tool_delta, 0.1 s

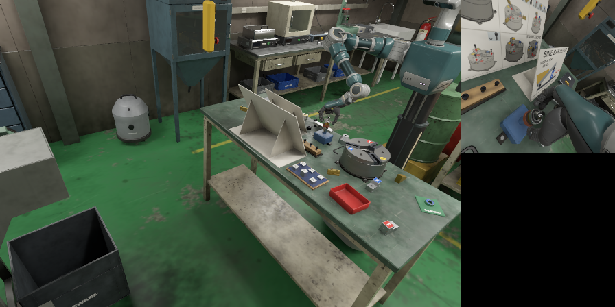R 564 673 1306, 1 100 0, -82 1 58, 44, tips 15 17 124, 24 76 126, 6 76 125, -10 40 66, -22 39 60. Base. Camera 1618, 3 58 82, 100 -6 0

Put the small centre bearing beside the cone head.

R500501500500500500498t500502500i500498500m500499500r500500500l501500500 B500500500
